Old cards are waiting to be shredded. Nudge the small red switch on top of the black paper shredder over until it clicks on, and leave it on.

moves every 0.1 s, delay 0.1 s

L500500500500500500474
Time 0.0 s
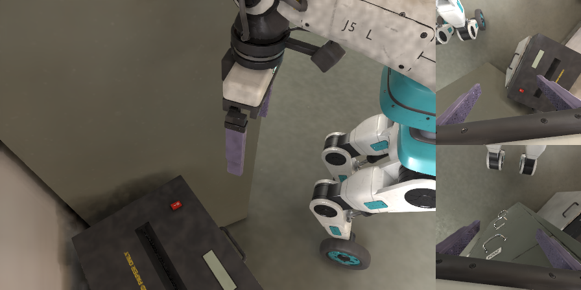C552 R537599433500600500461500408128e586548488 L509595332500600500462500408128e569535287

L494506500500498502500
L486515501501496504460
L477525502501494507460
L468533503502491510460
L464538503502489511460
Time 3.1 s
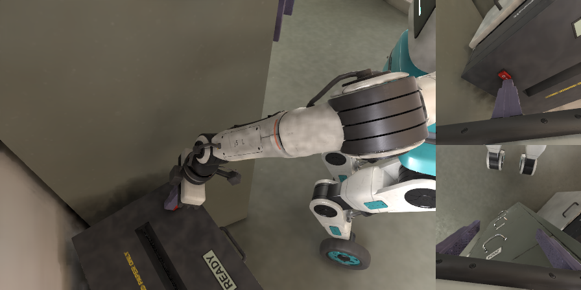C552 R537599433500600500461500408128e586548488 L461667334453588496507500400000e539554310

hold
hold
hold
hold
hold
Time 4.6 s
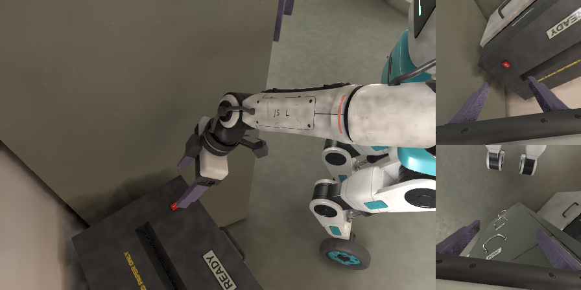C552 R537599433500600499461500408128e585548488 L474638335452588497507500400110e556540294

hold
hold
hold
hold
hold
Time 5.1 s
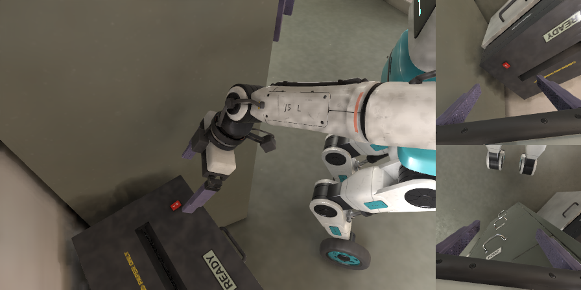C552 R537599433500600500461500408128e586548488 L476637335453588497508500400128e556540294

hold
hold
hold
hold
hold
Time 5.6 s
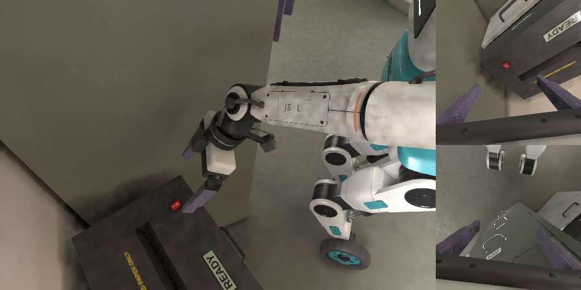C552 R537599433500600500461500408128e586548489 L476637335453588497508500400128e556540294

hold
hold
hold
hold
hold
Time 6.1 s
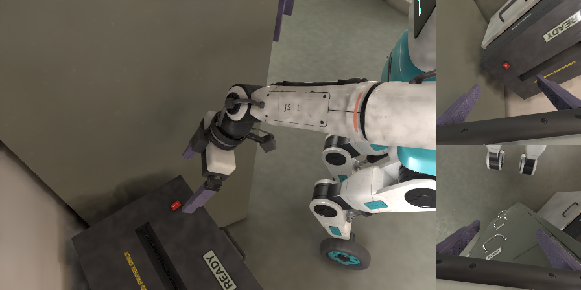C552 R537599433500600500461500408128e586548489 L476637335453588497508500400128e556540294

hold
hold
hold
hold
hold
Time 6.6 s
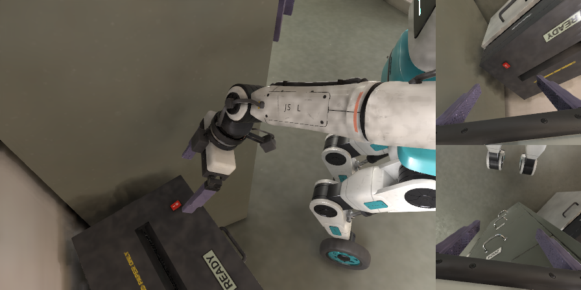C552 R537599433500600500461500408128e586548489 L476637335453588497508500400128e556540294

hold
hold
hold
hold
hold
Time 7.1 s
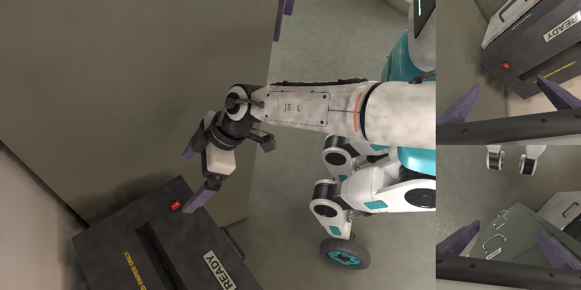C552 R537599433500600500461500408128e586548489 L476637335453588497508500400128e556540294

hold
hold
